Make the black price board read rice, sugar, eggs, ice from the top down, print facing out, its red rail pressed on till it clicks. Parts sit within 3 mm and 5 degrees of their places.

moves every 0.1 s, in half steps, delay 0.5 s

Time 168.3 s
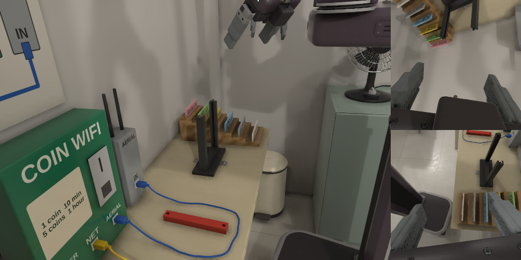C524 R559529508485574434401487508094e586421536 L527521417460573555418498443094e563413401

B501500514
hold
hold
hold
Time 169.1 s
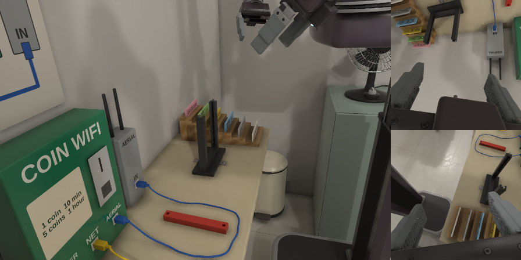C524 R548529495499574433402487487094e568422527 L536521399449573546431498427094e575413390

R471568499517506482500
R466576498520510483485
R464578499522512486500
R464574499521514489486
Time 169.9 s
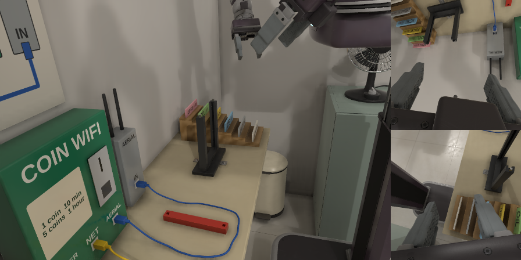C524 R541546494506582443400502492055e557431524 L536521399449573546431498427094e575413391

R465558501518518503500
R467562500518520505500
R466570498516520507500
R468576499514518508497
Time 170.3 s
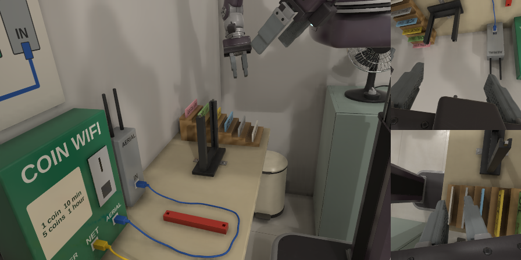C524 R533561493506590456400508504026e548442518 L536521399449573546431498427094e575413391

R474572500511516507497
R481558500509514506500
R489532502
hold
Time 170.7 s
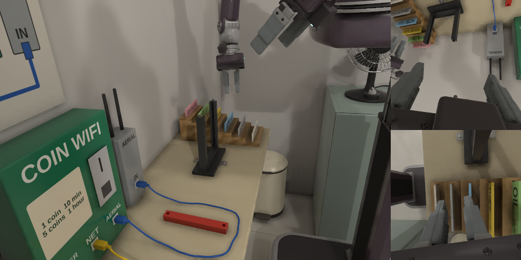C524 R525575492500595468402506519026e542452512 L536521399449573546431498427094e575413391

hold
R501498502
hold
hold
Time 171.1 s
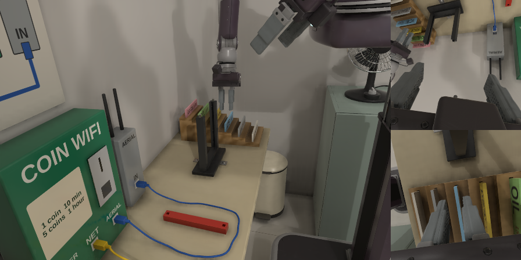C524 R520589492494597475404501529023e539466508 L536521399449573546431498427094e575413391

R503498501
hold
hold
R506520501501502502500
R507542500
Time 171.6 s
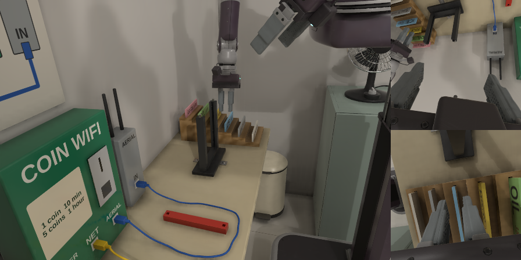C524 R520590492493597475404500530023e539467508 L536521399449573546431498427094e575413391

R507548500
R503544501
R501532502
R501518502
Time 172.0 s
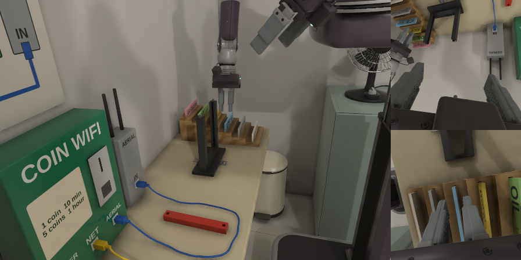C524 R520591492492597475405500530023e539467508 L536521399449573546431498427094e575413391

hold
R501500502
hold
R503498501498500501477
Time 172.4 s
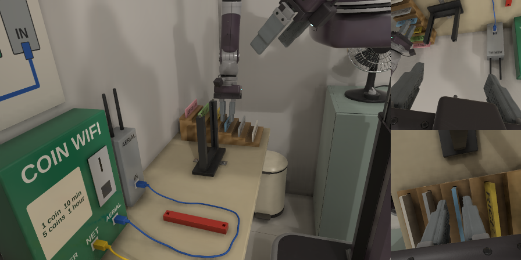C524 R521600492492597476405500530023e539477507 L536521399449573546431498427094e575413391

hold
hold
hold
hold
hold
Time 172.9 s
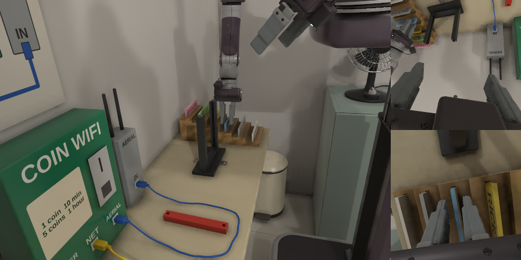C524 R521603492492597476405500530023e539479507 L536521399449573546431498427094e575413391

R503478501
R501452502
R503428501
R504410500
R504398500501500497500
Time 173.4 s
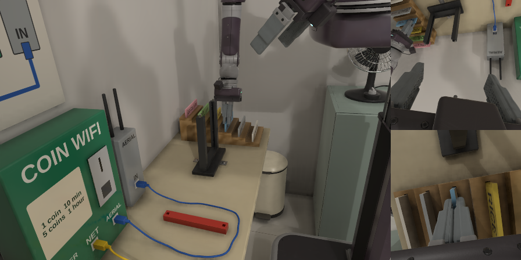C524 R521603492492597475405500530005e539479508 L536521399449573546431498427094e575413391

R504392500
R501392494
R497398483
R486420455501500497500
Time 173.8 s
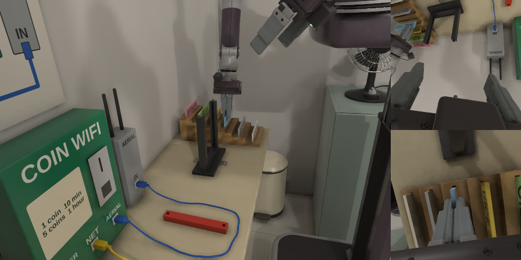C524 R520596492491597475405499530005e540470508 L535521399449573546431498427094e575413390

R473446427502500496500
R462474410
R455492403502500499500
R455500403502500499500
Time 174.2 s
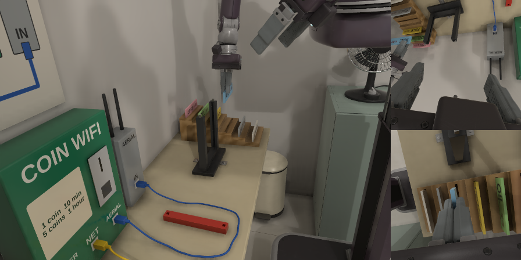C524 R520570492491597476405499531005e544448507 L536521399449573546431498427094e575413390

R456500405503500501500
R456500405503500501500
R459502408501500502500
R471512431
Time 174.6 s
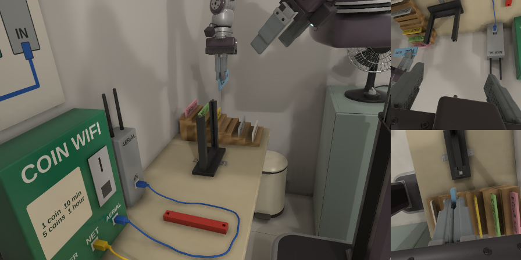C524 R514558477492597477405500531005e548440496 L536521399449573546431498427094e575413391

R482522457
R493516481498500501500
hold
hold
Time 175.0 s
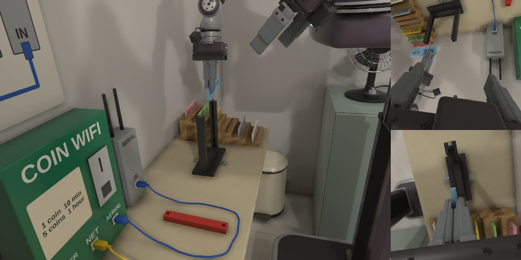C524 R505558455494598479405501531005e547447482 L536521399449573546431498427094e575413391

hold
R502502496
R501506490
R502508492
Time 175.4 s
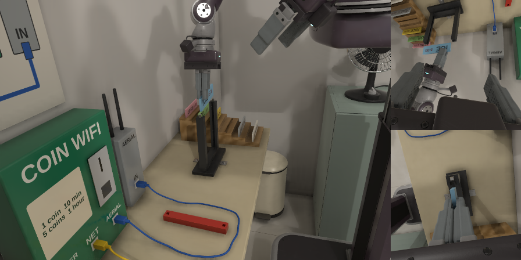C524 R500562444493598479405500530005e546454476 L536521398449573546431498427094e575413391

R502508499
R503508501
R503508501
R503506501
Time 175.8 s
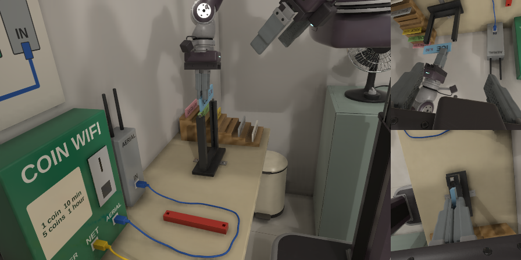C524 R500562444493597479405500531005e546455476 L536521399449573546431498427094e575413391

R502508499
R502516499498500501500
R504528502495500503500
R504546502
